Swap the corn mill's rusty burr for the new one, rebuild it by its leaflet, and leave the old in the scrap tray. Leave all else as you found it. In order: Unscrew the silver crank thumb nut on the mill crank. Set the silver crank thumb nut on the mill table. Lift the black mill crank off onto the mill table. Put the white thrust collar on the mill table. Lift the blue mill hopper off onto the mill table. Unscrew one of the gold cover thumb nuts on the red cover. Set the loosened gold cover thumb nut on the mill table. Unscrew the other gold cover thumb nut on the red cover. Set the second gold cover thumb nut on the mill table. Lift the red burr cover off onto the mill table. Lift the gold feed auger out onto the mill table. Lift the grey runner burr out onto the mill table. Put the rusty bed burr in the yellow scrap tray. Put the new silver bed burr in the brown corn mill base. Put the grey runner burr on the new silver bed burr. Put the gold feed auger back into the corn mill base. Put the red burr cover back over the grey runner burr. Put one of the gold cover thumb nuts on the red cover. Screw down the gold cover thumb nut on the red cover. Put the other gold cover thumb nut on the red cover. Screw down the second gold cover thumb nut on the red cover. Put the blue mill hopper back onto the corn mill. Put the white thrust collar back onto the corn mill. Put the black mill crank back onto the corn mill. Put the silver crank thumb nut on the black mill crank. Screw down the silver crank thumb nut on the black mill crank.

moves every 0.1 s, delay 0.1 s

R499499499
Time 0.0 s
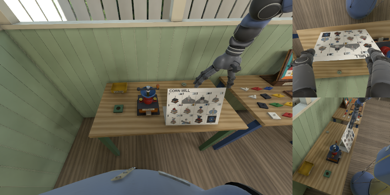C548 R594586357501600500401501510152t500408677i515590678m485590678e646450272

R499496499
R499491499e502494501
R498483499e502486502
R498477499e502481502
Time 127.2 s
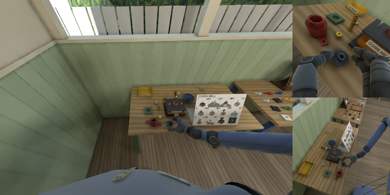C548 R553695356455562564570481569057t500465678i515545678m485545684e682587271

R503451508500499500500t500494499i500504500m500500495e511470490
R505446515500499501500i500498500m500496497e510469489
R507444522500499501500i500495500m500495499e510467490
R509447525500499501500i500493500e508469492
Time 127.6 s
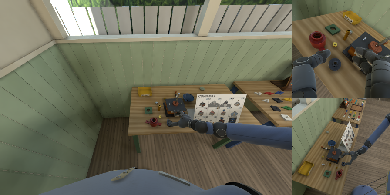C548 R554675360454562564570481569070t500456677i515552678m485546678e687575267

R511447529500499501500i500493500m500498500e508469493
R512448531500499502500i500493500e505473494
R513451533i500496500m500499500e505475496
R514453535500498501500e501478500
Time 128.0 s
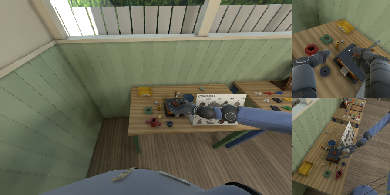C548 R559653371452560564570483569065t500456677i515544678m485543678e689562265

R515456538500498501500e501481502
R516462541500499501500e499486506
R515483541e497494512
R514506537501500501500e495501515
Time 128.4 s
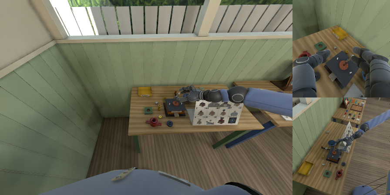C548 R565637386450560562569484571063t500456677i515543678m485542678e689554267

R508526523501500501500
R503537508
R500542500
R499543498
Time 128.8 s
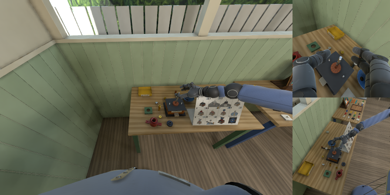C548 R570643399448559562568485571063t500456677i515543678m485542678e687557272

R499542498e495517508
R498541498e494517509
R498535498e495516507
R499527498e496513505
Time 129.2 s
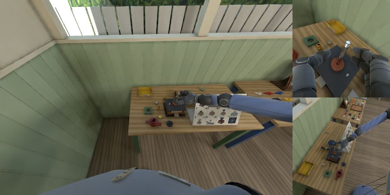C548 R570662399448559562568485571063t500456677i515543678m485542678e685565277

R499514498
hold
hold
hold
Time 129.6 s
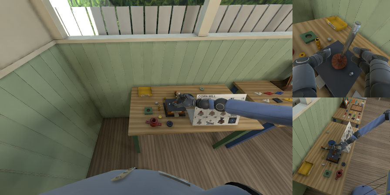C548 R570670398448559563569484571063t500456677i515543678m485542678e684569278

R499508498
R498517498
R498519498
R499514498
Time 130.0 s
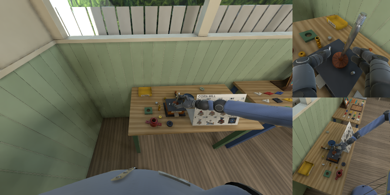C548 R570674398449559563569484571063t500456677i515543678m485542678e683571279

R499510498
R499506499
hold
R499500499
